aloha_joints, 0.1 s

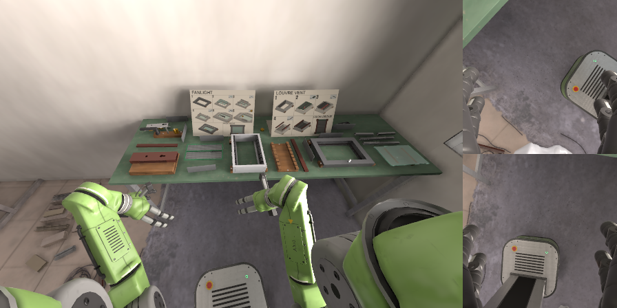R joints 0 -50 54 124 136 140 -144, 345 -158 138, 33 16 -93, 11 -99 -13, 126, tips 18 -74 147, 18 74 147, -18 74 147, -18 -74 147. L joints 24 -40 70 93 140 157 135, 398 227 138, 24 -35 -91, -84 -55 -1, 126, tips 18 74 147, 18 -74 147, -18 -74 147, -18 74 147. Torso joints 749. Base. Camera 108 -14 742, 64 -12 -76, -18 -98 0
[0.423, -0.693, 1.219, 1.630, 2.436, 2.737, 2.354, 1.00, 0.018, 0.074, 0.147, 0.018, -0.074, 0.147, -0.018, -0.074, 0.147, -0.018, 0.074, 0.147, 0.001, -0.868, 0.947, 2.162, 2.372, 2.437, -2.518, 1.00, 0.018, -0.074, 0.147, 0.018, 0.074, 0.147, -0.018, 0.074, 0.147, -0.018, -0.074, 0.147, 0.749, 0.000, 0.000, 0.000]

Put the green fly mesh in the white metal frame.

[0.421, -0.691, 1.220, 1.628, 2.433, 2.736, 2.354, 1.00, 0.018, 0.071, 0.147, 0.018, -0.071, 0.147, -0.018, -0.071, 0.147, -0.018, 0.071, 0.147, 0.000, -0.866, 0.947, 2.159, 2.371, 2.438, -2.517, 1.00, 0.018, -0.074, 0.147, 0.018, 0.074, 0.147, -0.018, 0.074, 0.147, -0.018, -0.074, 0.147, 0.749, 0.000, 0.000, 0.000]
